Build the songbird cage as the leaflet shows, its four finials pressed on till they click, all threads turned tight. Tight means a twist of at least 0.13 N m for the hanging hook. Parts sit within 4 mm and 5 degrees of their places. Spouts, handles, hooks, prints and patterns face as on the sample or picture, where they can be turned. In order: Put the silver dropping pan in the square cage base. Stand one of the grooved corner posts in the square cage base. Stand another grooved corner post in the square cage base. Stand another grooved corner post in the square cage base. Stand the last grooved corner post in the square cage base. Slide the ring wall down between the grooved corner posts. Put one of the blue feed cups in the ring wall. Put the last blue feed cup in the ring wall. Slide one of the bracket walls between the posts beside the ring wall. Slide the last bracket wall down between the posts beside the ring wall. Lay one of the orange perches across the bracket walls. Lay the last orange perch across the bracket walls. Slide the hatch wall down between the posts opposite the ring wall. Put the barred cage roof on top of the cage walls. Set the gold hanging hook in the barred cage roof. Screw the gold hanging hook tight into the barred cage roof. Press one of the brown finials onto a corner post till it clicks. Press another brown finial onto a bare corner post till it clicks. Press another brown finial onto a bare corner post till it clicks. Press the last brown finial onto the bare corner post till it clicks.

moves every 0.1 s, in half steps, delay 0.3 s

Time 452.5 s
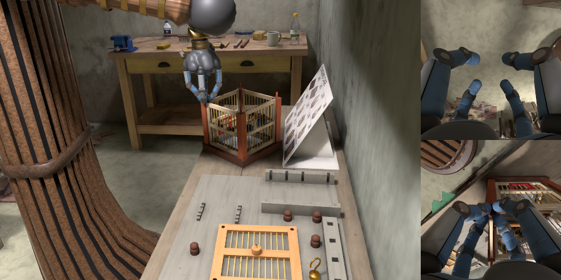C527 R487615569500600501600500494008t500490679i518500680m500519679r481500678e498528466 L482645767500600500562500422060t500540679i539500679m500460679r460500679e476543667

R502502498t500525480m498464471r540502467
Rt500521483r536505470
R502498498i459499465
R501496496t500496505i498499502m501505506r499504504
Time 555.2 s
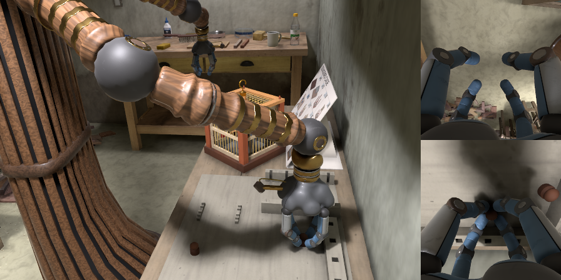C527 R548661429500600499583500555019t500483680i519500681m500522680r480501681e461541401 L482645767499600500562500421060t500540679i540500679m500460678r460500678e473548667

R500446575500512500500t500531478i456500464m500458467r544500465e527474511
R502450589500514502500t500529479e531482523
R504454595502514502500m501459468e536486530
R502456595502514500500
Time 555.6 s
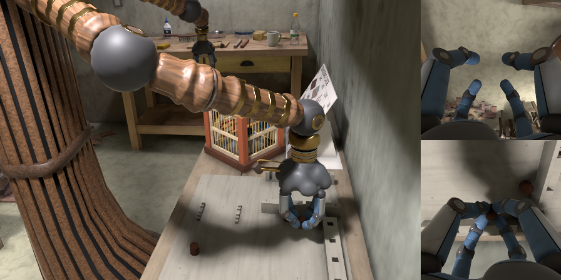C527 R548651439500600499586500551015t500485677i517500678m499520678r482500678e463535399 L482645767499600500562500421060t500540679i540500679m500460678r460500678e472548667

R503456593500514500500
R503454593500514500500e542490541
R502456595500514500500e543486543
R502456595502514500500e541488545
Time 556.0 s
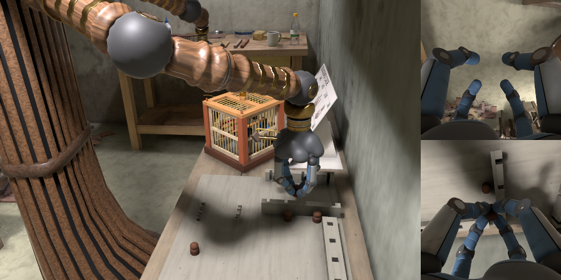C527 R549641460500600499591500541015t500485677i517501678m499520678r482500678e469532405 L482645767499600500562500421060t500540679i540500679m500460678r460500678e472547667

R502456595502514502500e542492551
R503454593502514502500e543490553
R503454593500512500500e541488555
R503454593500514500500e540488560
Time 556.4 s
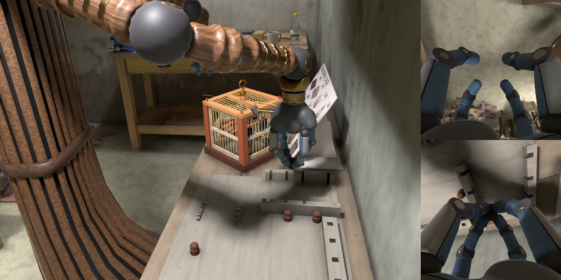C527 R550632481500600500595500531015t500485677i517501678m499520678r482500678e478528414 L482645767499600500562500421060t500540679i540500679m500460678r460500678e473547666

R501456593500514500500e540488564
R502456595502514500500e539488566
R502456595502514500500e537486568
R503454593500514500500t500528480i458498465
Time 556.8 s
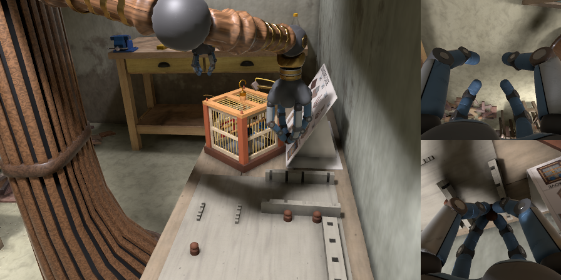C527 R552622502500600499598501520015t500485677i517501678m499520678r482500678e486525425 L482645767499600500562500421060t500540679i540500679m500460678r460500678e473548666

R503454593500514500500
R504454595502514498500
R502458595502514498500e530482582
R502464595500514500500e527482591
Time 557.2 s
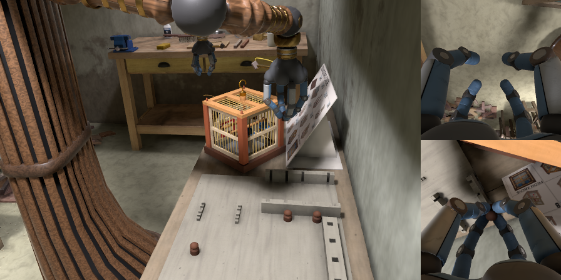C527 R553612524499600499600501510015t500485677i517500678m499520678r482500678e494522440 L482645767499600500562500421060t500540679i540500679m500460678r460500678e473548666

R501468593500514500500e524486593
R502472589502514500500
R501484569502510498500
R500508541
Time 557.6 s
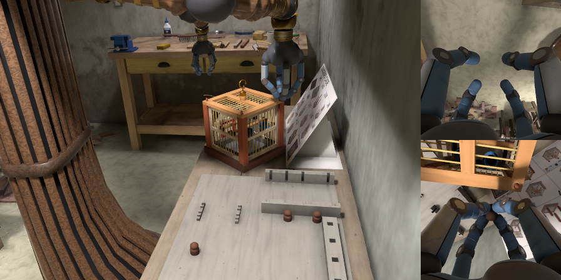C527 R554604547499600499600501497015t500485677i517500678m499520678r482500678e499518457 L482645767499600500562500421060t500540679i540500679m500460678r460500678e473547666

R499516516502502500500
R498508502502502500500
hold
hold
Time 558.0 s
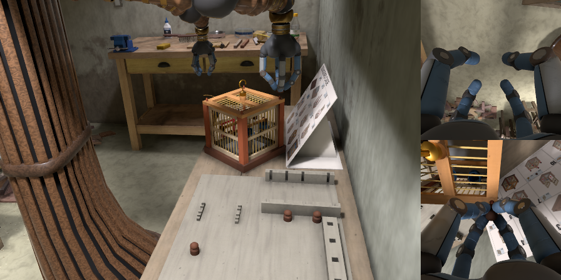C527 R554605556499600500600501493015t500485677i517500678m499520678r482500678e500519467 L482645767499600500562500421060t500540679i540500679m500460678r460500678e473548666

hold
R496502499
R495506497
R497508496m502459468r543501465
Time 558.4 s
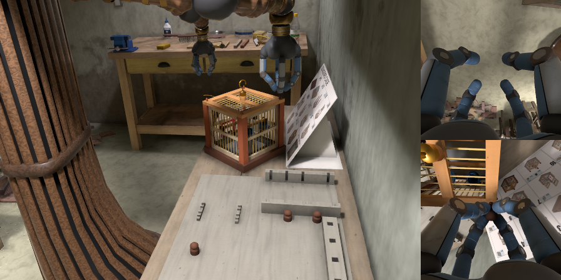C527 R554605556500600500600500493015t500485677i517500678m499520678r482500678e500519467 L482645767499600500562500421060t500540679i540500679m500460678r460500678e473548666

R497510496
R495510497
R496510499
R498508498
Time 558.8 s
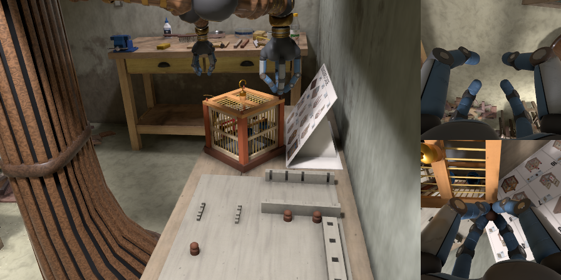C527 R554608556500600500600500493015t500485677i517500678m500520678r482500678e500521467 L482645767499600500562500421060t500540679i540500679m500460678r460500678e473548666

R498508498
R498508498
R497510496e500502510
R497510496
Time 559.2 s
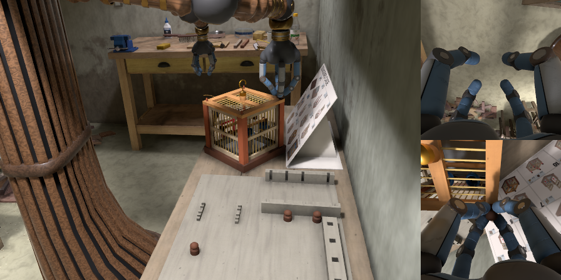C527 R554609556499600500600501493015t500485677i517500678m500520678r482500678e500522467 L482645767499600500562500421060t500540679i540500679m500460678r460500678e473548666

R497514496
R497518496
R500500498500500500500
Rt500529479i458500466m500459468r542500466
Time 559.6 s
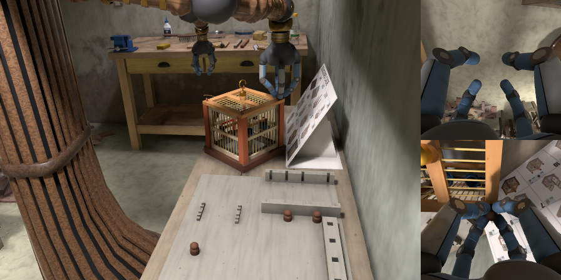C527 R554610556500600500600500493015t500485677i517500678m500519677r482500678e500522468 L482645767500600500562500421060t500540679i540500679m500460678r460500678e473547666

R498498498
hold
hold
hold
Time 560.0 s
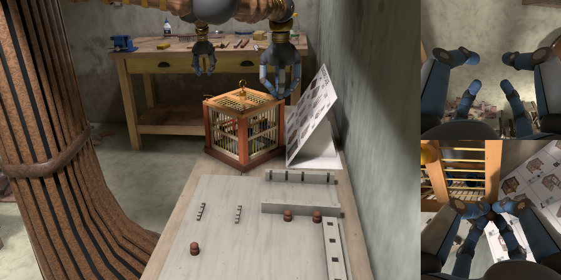C527 R554610556500600500600500493015t500485677i517500678m500520677r482500678e500522468 L482645767499600500562500421060t500540679i540500679m500460678r460500678e473548666

Rt500525483i463500472m501464474r537500472
Rt500511494i483500490m500483491r517500490
Rt500499500i500500501m500500501r500500501
Rt500499500i501500500m500501500r499500500
R497500496t500499499i501500499m500501499r499500499
Rt500499499i501500499m500501499r499500499
Rt500495499i504500499m500504499r496500499
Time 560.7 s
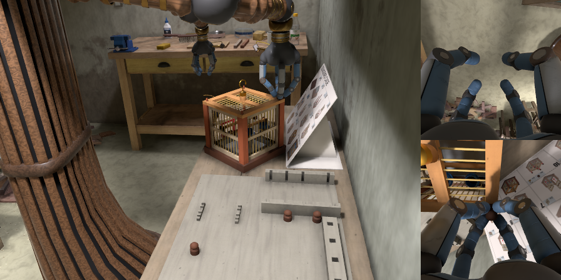C527 R554610556500600500600500493018t500483678i519500679m499521679r480500679e500522467 L482645767499600500562500421060t500540679i540500679m500460678r460500678e473547666

Rt500492501i507500500m500507500r494500500
Ri507500500m500506501
Ri504500501m500502501r497500501
Rm500499501
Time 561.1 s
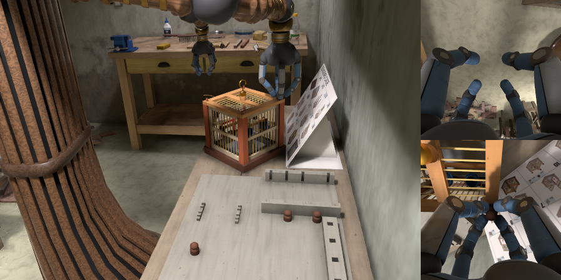C527 R554610556500600500600500493025t500479677i521500678m500524677r478500678e500522467 L482645767499600500562500421060t500540679i540500679m500460678r460500678e473547666

hold
hold
hold
hold
R498482498
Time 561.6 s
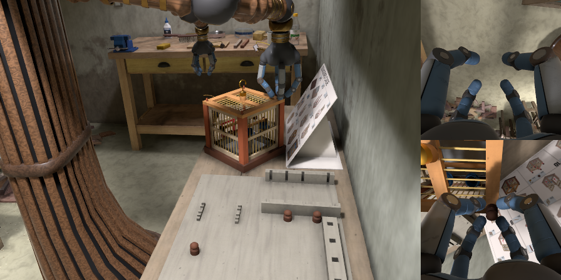C527 R554610556500600500600500493033t500474679i527500679m500527679r474500679e500522467 L482645767499600500562500421060t500540679i540500679m500460678r460500678e473547666

R495460497
R486452478500498500500
R471458453e497480450
R456476427500496500500e490488425
R449496412500494500500e481500412
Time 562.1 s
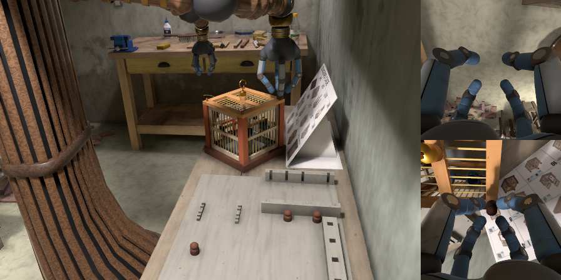C527 R552603553500600500600500494033t500474679i527500679m500527679r474500679e500519464 L482645767499600500562500421060t500540679i540500679m500460678r460500678e473547666

R446514406500494502500e476510413
R446522408e470514414
R445526411498496502500e466516419
R445526411498494502500e462514420
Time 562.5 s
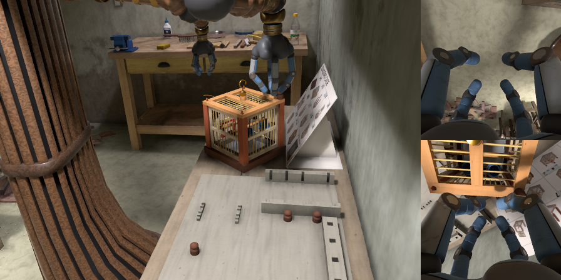C527 R543602537501600500600499497033t500474679i527500679m500527679r474500679e496518444 L482645767499600500562500421060t500540679i540500679m500460678r460500678e473547666

R447528410500494502500e459512422
R447532410500496502500e455514425
R449534410498496502500e452516428
R449538412498494500500e451516434
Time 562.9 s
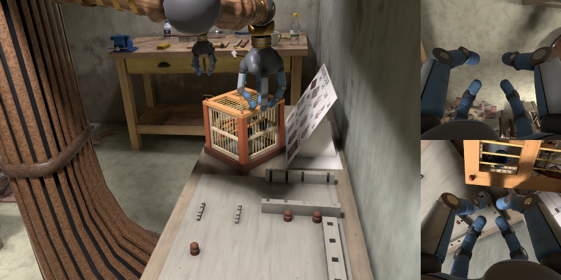C527 R532608518500600500600500501033t500474679i527500679m500527679r474500679e487520424 L482645767499600500562500421060t500540679i540500679m500460678r460500678e473547666

R447538414500494500500e447512435
R447538414500496502500e443510435
R449538412498496502500e440510438
R449538412498496500500e438508442
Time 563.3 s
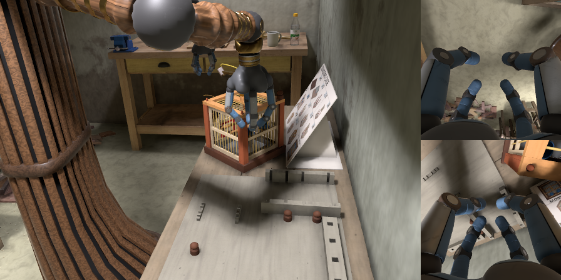C527 R520618497501600500600499505033t500474679i527500679m500527679r474500679e474523407 L482645767499600500562500421060t500540679i540500679m500460678r460500678e473547666

R449538414500494500500e434504441
R449538412e433502445
R449536412500496500500
R449536414498494500500
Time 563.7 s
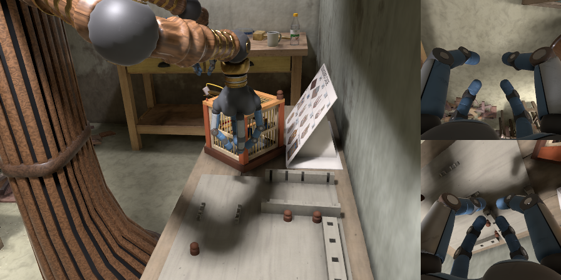C527 R510625480500600500600500509033t500474679i527500679m500527679r474500679e460525393 L482645767499600500562500421060t500540679i540500679m500460678r460500678e472547667

R447538414498494502500
R447538414500496502500e431492460
R449538412500496500500e430490462
R449538412500496500500e429492467
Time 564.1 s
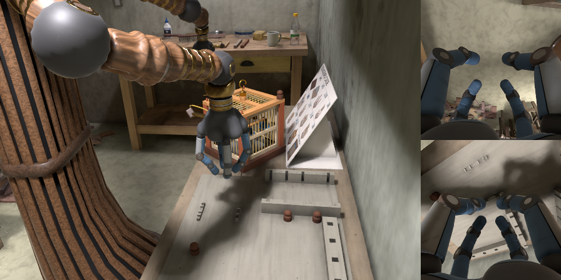C527 R499634461500600500599500513033t500474679i527500679m500527679r474500679e443525382 L482645767499600500562500421060t500540679i540500679m500460678r460500678e472547667

R449538414500496500500e429492471
R449538414498494500500e436490475
R452536417498494500500e441488479
R458534427500496500500e446494484
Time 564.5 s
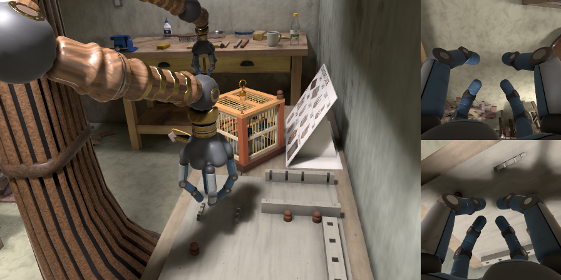C527 R488642443500600500599500516033t500474679i527500679m500527679r474500679e426523374 L482645767499600500562500421060t500540679i540500679m500460678r460500678e472547667

R470534449e466504492
R483534473e488514500
R494522491
R498508498
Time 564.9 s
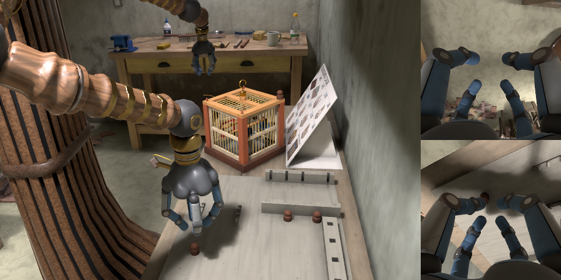C527 R479651427500600500598500519033t500474679i527500679m500527679r474500679e414522370 L482645767499600500562500421060t500540679i540500679m500460678r460500678e472547667

hold
hold
R498522498
R500544498
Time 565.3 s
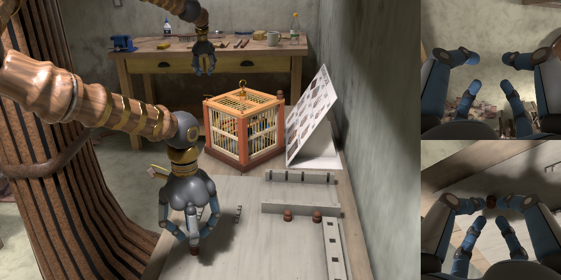C527 R479653426500600500598500519033t500474679i527500679m500527679r474500679e414523370 L482645767499600500562500421060t500540679i540500679m500460678r460500678e472547667

R502548498
R501538496
R497522496
hold
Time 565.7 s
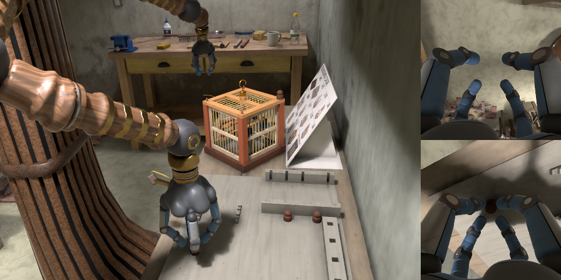C527 R479661426500600500598500519033t500474679i527500679m500527679r474500679e415529372 L482645767499600500562500421060t500540679i540500679m500460678r460500678e472547667

R498498498500498498500
hold
R498500500500500500500
Rt500502500i497500500m500497500r503500500
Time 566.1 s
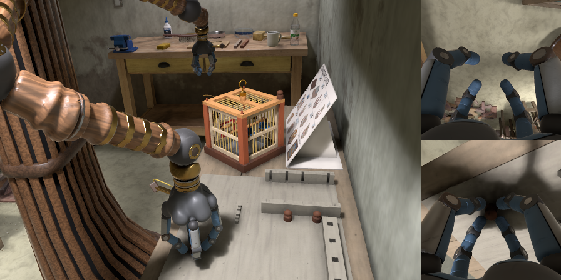C527 R479663426500600500598500519033t500474679i527500679m500527679r474500679e414531373 L482645767499600500562500421060t500540679i540500679m500460678r460500678e472547667

Rt500504500i495500500m500495500r505500500
R500498498t500504500i494500500r505500500
Rt500504500i494500500m500495500r505500500
Rt500504500i494500500m500495500r506500500
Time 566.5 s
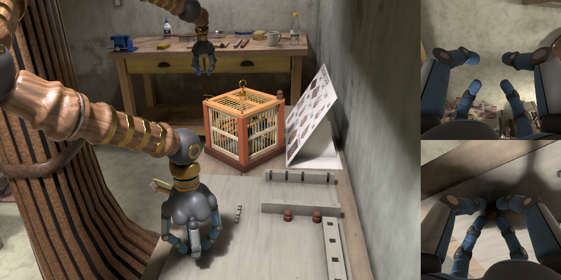C527 R479663426500600500598500520027t500477679i524500679m500524679r477500679e415531373 L482645767499600500562500421060t500540679i540500679m500460678r460500678e472547667

Rt500504501i494500500m500495500r506500500
Rt500505500i499500499m500494499r501500499
Rt500506497i489500494m500490495r511500494
Rt500517488i472500481m500473482r528500481
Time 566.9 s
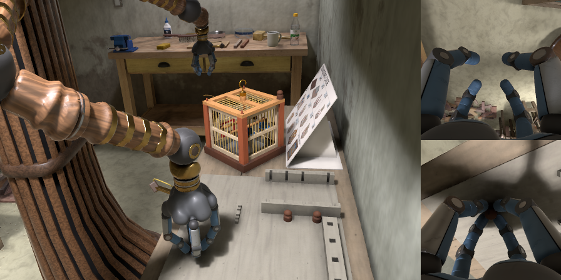C527 R479663426500600500598500520019t500481680i519500680m500520680r481500680e415531373 L482645767499600500562500421060t500540679i540500679m500460678r460500678e472547667

Rt500527479i458500468m500460468r541500468
Rt500530478i456500465m500458465r544500465
Rt500529479r543500466
Rt500528480
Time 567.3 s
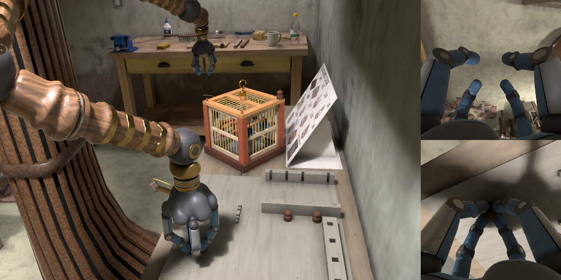C527 R479663426500600500598500519015t500482678i518500678m500517678r482500678e415531373 L482645767499600500562500421060t500540679i540500679m500460678r460500678e472547667

hold
R498496498
R498478500
R501458508e509472494
R509446529500502500500e522474498
R518444554500504500500e536486506
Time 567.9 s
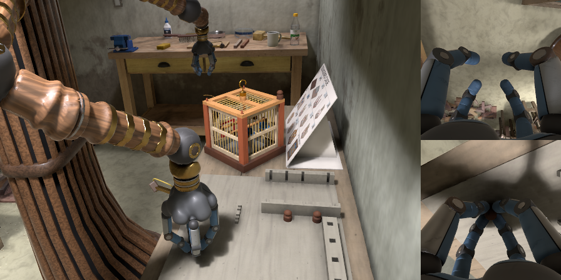C527 R479660426500600500598500519015t500483677i517500678m500517678r483500678e414529372 L482645767499600500562500421060t500540679i540500679m500460678r460500678e472547667

R526446572500506500500e547500514
R531450580500508500500e556506518
R532454584500508500500e561512523
R530454584500508500500e564512527
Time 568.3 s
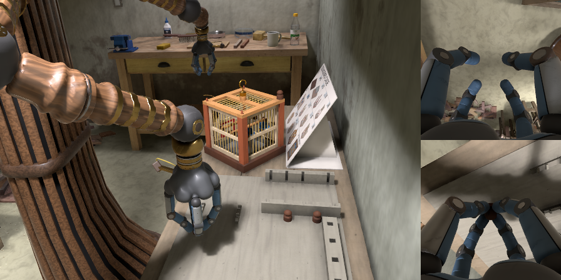C527 R484648439500600499599500516015t500483677i517500678m500517678r483500678e420526373 L482645767499600500562500421060t500540679i540500679m500460678r460500678e472547667

R530452582500508500500e566508528
R530452582502506500500e569504532
R532452582502506500500
R532452582500508500500
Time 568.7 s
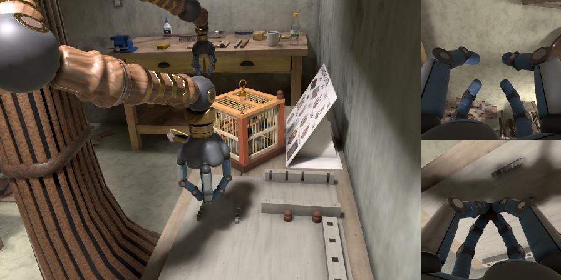C527 R491638457500600499600500510015t500483677i517500678m500517678r483500678e434528378 L482645767499600500562500421060t500540679i540500679m500460678r460500678e472547667

R530452584500508500500
R530452584502506500500e572504549
R532452582502506500500e573498551
R531452580500508500500e572498556
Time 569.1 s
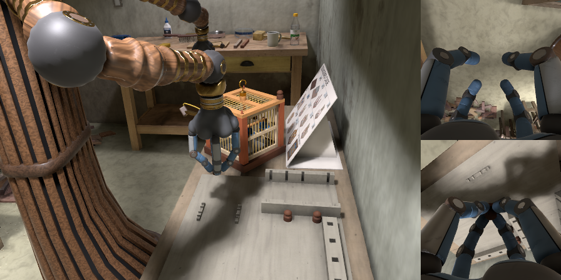C527 R498629474500600499600500505015t500483677i517500678m500517678r483500678e449529386 L482645767499600500562500421060t500540679i540500679m500460678r460500678e472547667

R530452582500508500500e570498560
R530452582500506498500e566498561
R530452582502506498500e565494565
R532452582502508500500e564490567
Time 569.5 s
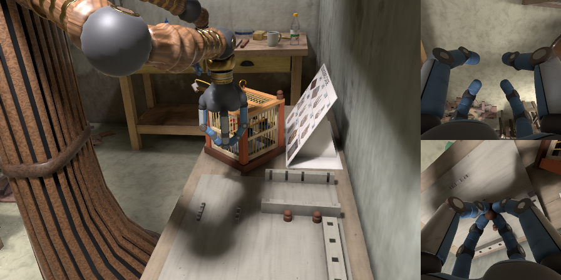C527 R506617494500600499600500499015t500483677i517500678m500517678r483500678e464528398 L482645767499600500562500421060t500540679i540500679m500460678r460500678e472547666

R532454582500508500500e563490574
R532458584500508500500e559490576
R529464580502506498500e551492574
R525474571502506498500e541494568
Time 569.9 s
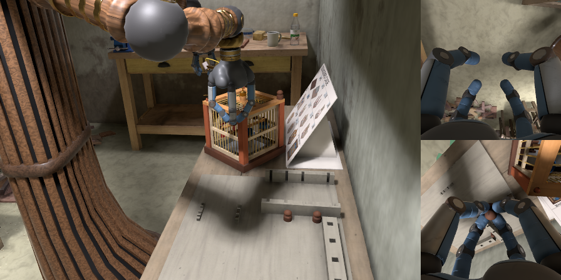C527 R512608510500600499600500494015t500483677i517500678m500517678r483500678e478526413 L482645767499600500562500421060t500540679i540500679m500460678r460500678e473548666

R515496546i457500466r542500467e525504546
R508514521e511512526
R501514504e504508511
R498504498
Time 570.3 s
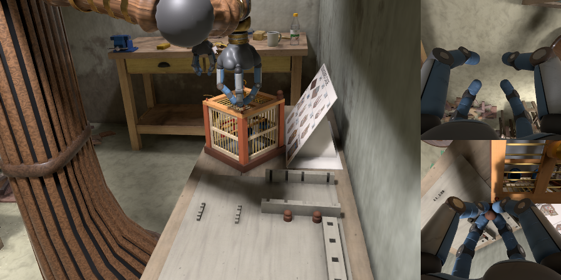C527 R518603526500600499599500489015t500483677i517500678m500517678r483500678e487525426 L482645767499600500562500421060t500540679i540500679m500460678r460500678e473547666

hold
hold
hold
R498504498
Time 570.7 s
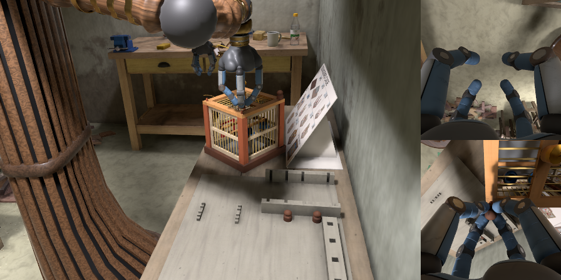C527 R519605526500600499599500489015t500483677i517500678m500517678r483500678e487526427 L482645767499600500562500421060t500540679i540500679m500460678r460500678e473547666

R500508498
R500510498
R498510498
R496510499
